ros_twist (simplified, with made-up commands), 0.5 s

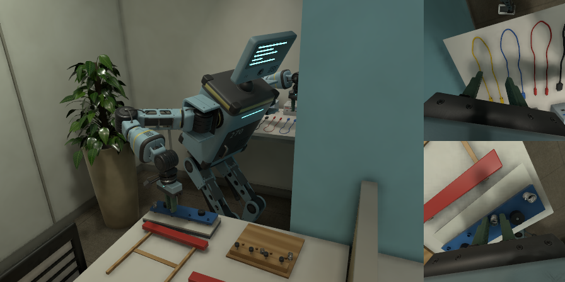R 209 -564 815, 1 -1 -100, -100 5 -1, 24. L 114 522 931, -1 1 -100, -99 13 1, 50. Base. Camera 1120 -1198 1547, -67 64 -38, 71 71 -5

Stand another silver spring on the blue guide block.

right_twist: {linear: {x: 0.071, y: 0.014, z: 0.056}, angular: {x: 0.00, y: 0.00, z: 0.04}}
right_gripper: {position: 0.024}
left_twist: {linear: {x: 0.000, y: 0.000, z: 0.000}, angular: {x: 0.00, y: 0.00, z: 0.00}}
left_gripper: {position: 0.050}
cmd_vel: {linear: {x: 0.000, y: 0.000}, angular: {z: 0.000}}
